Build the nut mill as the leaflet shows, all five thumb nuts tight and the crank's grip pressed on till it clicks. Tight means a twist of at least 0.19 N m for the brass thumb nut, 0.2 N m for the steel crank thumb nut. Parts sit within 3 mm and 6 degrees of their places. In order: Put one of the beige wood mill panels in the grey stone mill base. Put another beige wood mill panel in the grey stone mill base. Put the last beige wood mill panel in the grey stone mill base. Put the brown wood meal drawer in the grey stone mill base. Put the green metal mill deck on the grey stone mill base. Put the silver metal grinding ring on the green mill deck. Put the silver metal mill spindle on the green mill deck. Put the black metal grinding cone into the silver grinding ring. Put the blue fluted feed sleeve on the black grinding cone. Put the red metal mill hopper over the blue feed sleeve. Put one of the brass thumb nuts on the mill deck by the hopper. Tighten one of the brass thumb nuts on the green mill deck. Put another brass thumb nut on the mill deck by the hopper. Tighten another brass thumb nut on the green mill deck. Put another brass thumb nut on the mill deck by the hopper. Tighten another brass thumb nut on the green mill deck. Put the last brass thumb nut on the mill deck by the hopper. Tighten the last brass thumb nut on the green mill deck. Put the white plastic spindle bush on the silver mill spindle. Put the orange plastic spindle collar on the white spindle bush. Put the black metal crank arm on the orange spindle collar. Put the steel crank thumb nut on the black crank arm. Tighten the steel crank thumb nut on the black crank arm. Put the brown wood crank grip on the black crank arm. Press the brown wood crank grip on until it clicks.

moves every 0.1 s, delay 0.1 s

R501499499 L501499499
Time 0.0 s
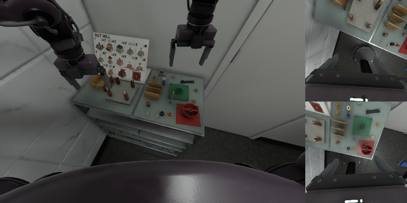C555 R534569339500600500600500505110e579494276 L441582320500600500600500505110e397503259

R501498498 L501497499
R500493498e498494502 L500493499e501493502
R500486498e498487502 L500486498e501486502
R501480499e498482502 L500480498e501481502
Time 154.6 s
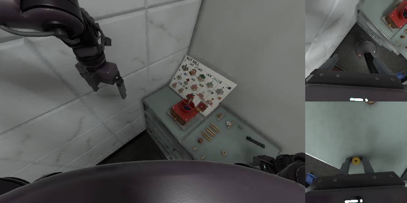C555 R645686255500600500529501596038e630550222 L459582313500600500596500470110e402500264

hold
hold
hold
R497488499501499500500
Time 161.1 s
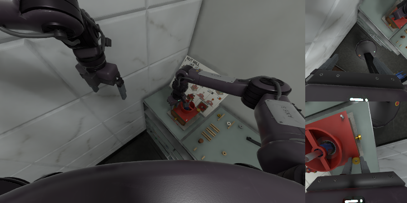C555 R538662347500600500406500466023e590569301 L459583312500600500596500470110e403500263

R501501499500556500500e498500501
R501501499500556500500e497502501
R501501498500557500500e499503500
R502501498500557500500e499500501
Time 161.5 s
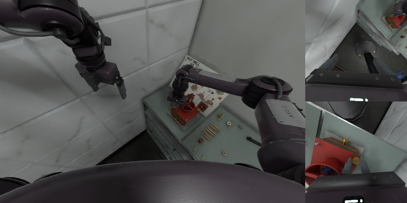C555 R538662347500600500412500548023e590569301 L459582312500600500596500470110e403499263

R502501498500556500500
R501501498500556500500e498500501
R501501498500557500500
R501501497500557500500e497500502
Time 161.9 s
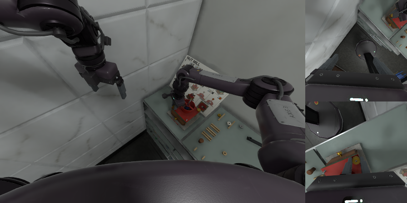C555 R538662346500600500478500598023e591569300 L459582312500600500596500470110e403499262

R501501497500556500500
R501501497499556500500e498500501
R501501497499557500500
R500501497499557500500e496501502
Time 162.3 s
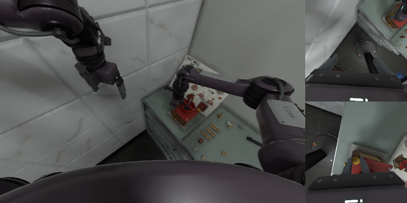C555 R538662346499600500559500581023e591569300 L459582312500600500596500470110e403499262

R500501497499556500500e497499502
R500501497500556500500
R500501498500557500500
R500501498499553500510
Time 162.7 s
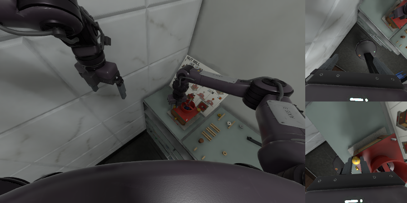C555 R538662346500600501600500509023e591570300 L459582312500600500596500470110e403499262

R500501498499533500500e497504500
hold
hold
R500500498500500500500
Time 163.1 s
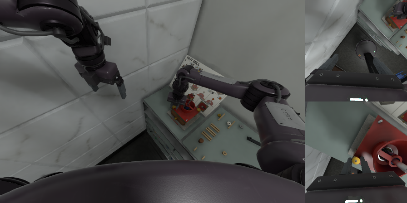C555 R538662346500600500595500469033e591572299 L459582312500600500596500470110e403499262

hold
R500498499500496500500
R501499499500475500500
R500499499500454500500e496488505
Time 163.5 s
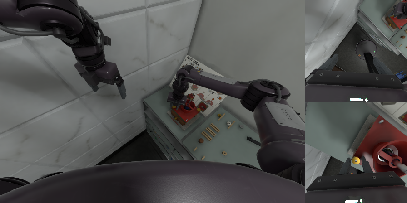C555 R538662346500600500597500476033e591572299 L459582312500600500596500470110e403499262

R500498499501444500500e496480507
R501498500501443500500
R501498500500443500500
R500498499500442500500e493488506
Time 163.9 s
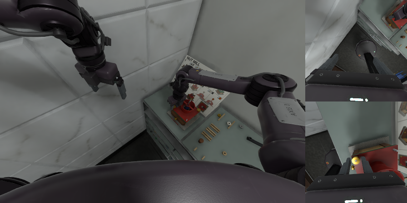C555 R538662346500600500583500556033e591566301 L459582312500600500596500470110e403499262

R500499499500442500500
R499499499500442500500
R500499499500442500500
R500499499500443500500
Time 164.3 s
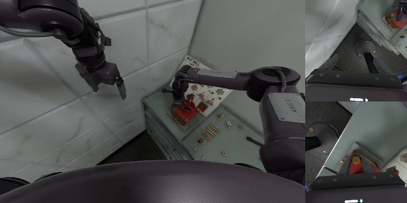C555 R538662346500600500510500600033e589561303 L459582312500600500596500470110e403499262

R500499498501443500500
R500499499501442500500
R500499499500442500500
R500499498500442500500e491485505
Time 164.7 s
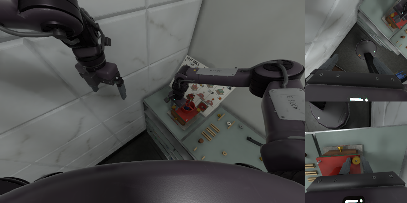C555 R538662346500600500430500571033e588557304 L459582312500600500596500470110e403499262

R500499499500443500500
R500499499500443500500
R500499499500442500500
R500499499500442500500e497497501
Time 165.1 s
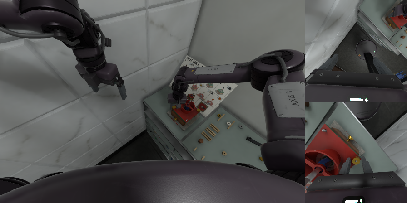C555 R538663346500600500400500492033e584551305 L459583312500600500596500470110e403500263

R500499499500442500500e498502501
R501499498500443500500e497501501
R500499500500443501500e498500501
R500501498500442500500e500504500
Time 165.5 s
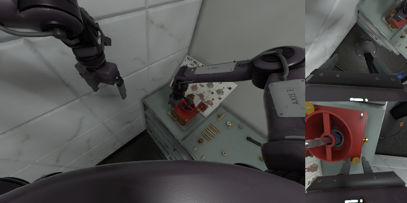C555 R538662346500600500443500418033e583548305 L459582312500600500596500470110e403499262

R500499499500443500500e498501501
R500499499500443500500e499500501
R500499500500442500500
R501500498500446500466
